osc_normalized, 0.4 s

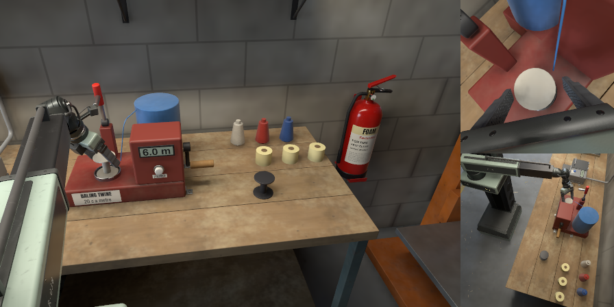R -1 844 67, 28 38 -88, 81 -59 0, 94. Camera 261 -150 707, 14 83 -55, 99 -15 1

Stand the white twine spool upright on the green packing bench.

[0.019, 0.036, -0.009, -0.024, 0.017, -0.099, -0.71]
